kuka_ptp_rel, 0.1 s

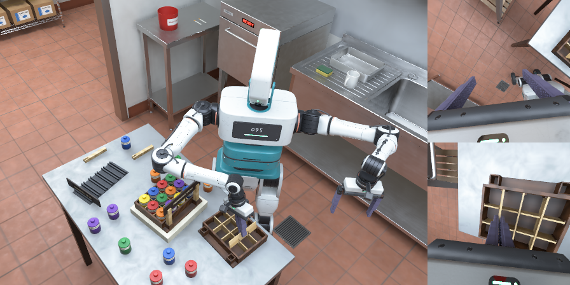R joints 85 28 -92 108 -106 73 -54, 458 -23 68, 21 22 -95, -66 -69 -30, 3. L joints 116 66 -96 98 103 -106 32, 432 378 249, 0 0 -100, -1 -100 0, 128. Torso joints 395. Base. Camera 1325 -121 1406, -72 -4 -69, -9 100 4

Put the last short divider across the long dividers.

R: PTP_REL {A1 0.59, A2 -2.84, A3 -0.18, A4 -3.95, A5 2.79, A6 2.61, A7 -1.55}
R: GRIP(0.2)
L: PTP_REL {A1 -0.02, A2 0.00, A3 -0.01, A4 -0.05, A5 -0.01, A6 0.01, A7 -0.06}
